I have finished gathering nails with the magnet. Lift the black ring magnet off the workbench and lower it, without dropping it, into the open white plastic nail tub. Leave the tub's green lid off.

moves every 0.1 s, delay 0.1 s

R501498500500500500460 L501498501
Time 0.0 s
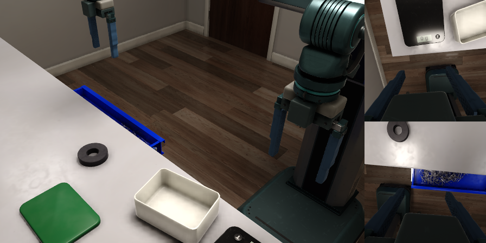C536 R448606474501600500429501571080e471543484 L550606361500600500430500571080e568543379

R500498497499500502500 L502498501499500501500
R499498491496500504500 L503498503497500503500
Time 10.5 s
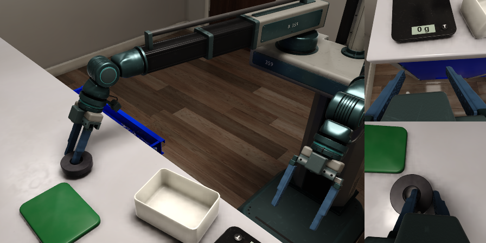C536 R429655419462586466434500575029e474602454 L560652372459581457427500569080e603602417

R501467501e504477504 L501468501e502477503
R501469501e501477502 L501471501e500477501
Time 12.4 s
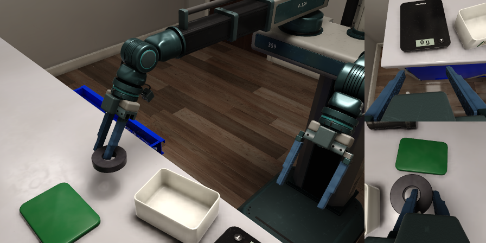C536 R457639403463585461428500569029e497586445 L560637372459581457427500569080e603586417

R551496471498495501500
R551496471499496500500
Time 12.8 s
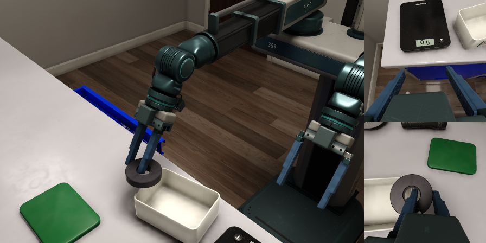C536 R478638390465584458424500565029e514586437 L560637372459581457427500569080e603586417

R541496477499496501500
R533497482499497500500
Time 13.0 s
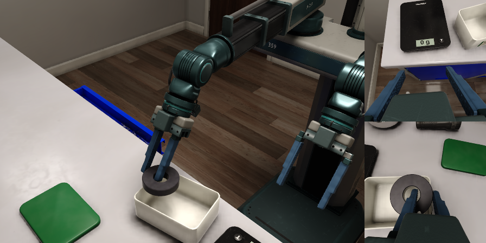C536 R487638385465583457422500563029e522586433 L560637372459581457427500569080e603586417

R524497488499498500500
R513497493
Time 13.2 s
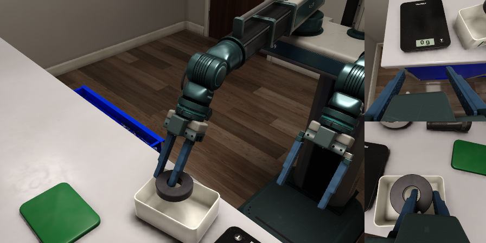C536 R494638381466583456421500561029e528586430 L560637372459581457427500569080e603586417

hold
hold
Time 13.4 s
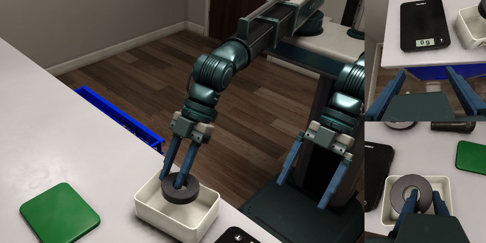C536 R496638380465583455421500561029e531586429 L560637372459581457427500569080e603586417

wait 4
R501498502
hold
hold
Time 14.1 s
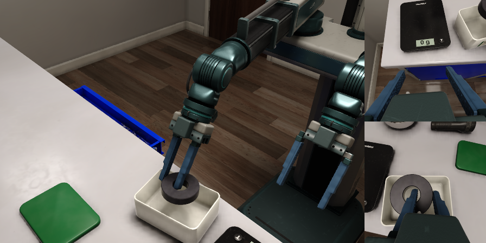C536 R496638380466583455421500561029e531586429 L560637372459581457427500569080e603586417

hold
R500500501 L501501501
R500506501e499509500 L501507501e499509500
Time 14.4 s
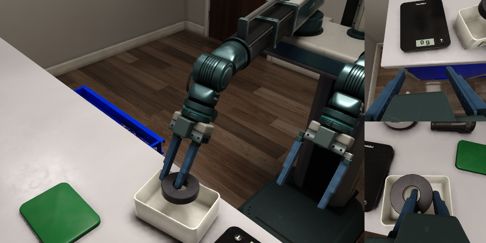C536 R496638380466583455421500561029e531586429 L560637372459581457427500569080e603586417

R501515501e499516500 L500516501e499516499
R501523501e499522499 L500523500e498522498
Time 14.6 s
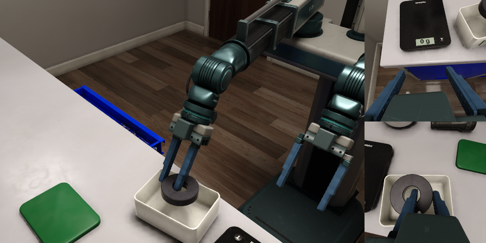C536 R495640380466583455421500561029e530587429 L560639372459581457427500569080e604587417

R501527501e498524497 L500528500e497524497
R501527501e497523497 L501528501e497523497
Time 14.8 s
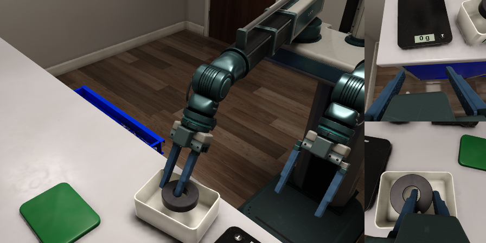C536 R496645380466583456421500561029e530592429 L560644372460581458427500569080e603592417

R501525501e498523499 L501526501e498523499
R501523501e500523500 L501523501e500523501
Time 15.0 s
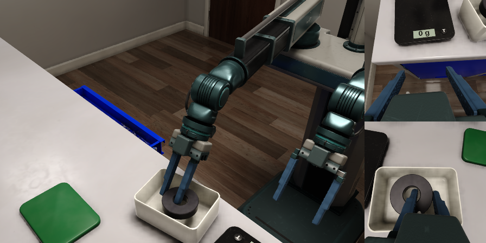C536 R496651380467584456420500561029e530597429 L560650372460582458427500569080e603597416

R501516501e502522503 L501517501e502522503
R501508501e501512502 Le502512502
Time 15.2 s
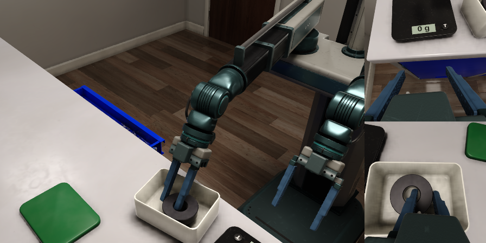C536 R496655380466583456421500561029e530602429 L560654372460581458427500569080e603602416

R501500501 L501501501
hold
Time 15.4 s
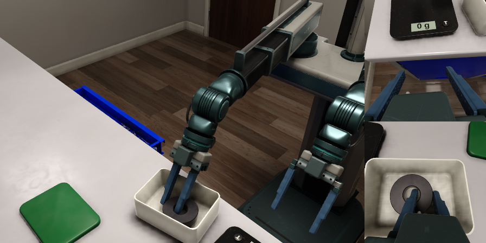C536 R496657380466583455421500561029e531605429 L560656372459581457427500569080e604605417

L500498501
hold
hold
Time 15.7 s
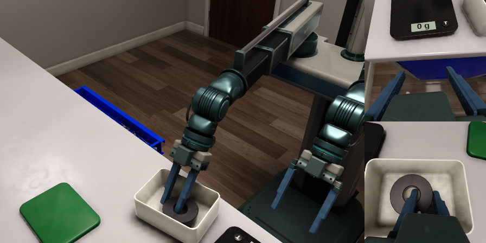C536 R496657380466583455421500561029e531605429 L560656372459581457427500569080e603605417

R501500501501500498500
R501502501502500497500
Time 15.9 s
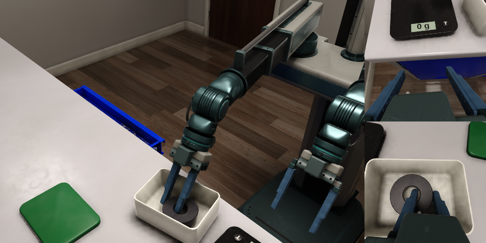C536 R496657380466583455421500561029e531605429 L560656372459581457427500569080e603605417

R500502501503500497500
R500502501503500498510
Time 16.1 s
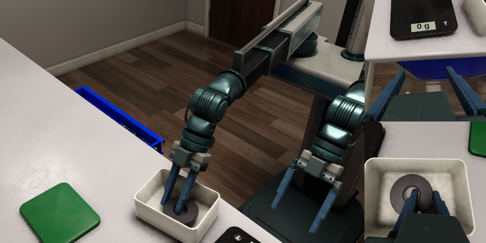C536 R496658380468584457420501561029e530605428 L560656372459581457427500569080e603605417

R501501501502500499509
hold
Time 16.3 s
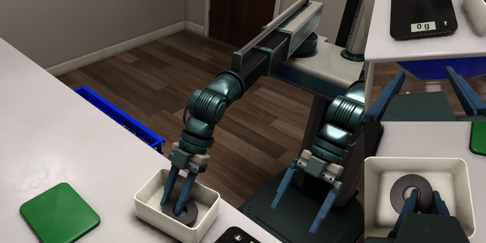C536 R495659380469586459420500561029e529605427 L560656372459581457427500569080e603605417

hold
hold
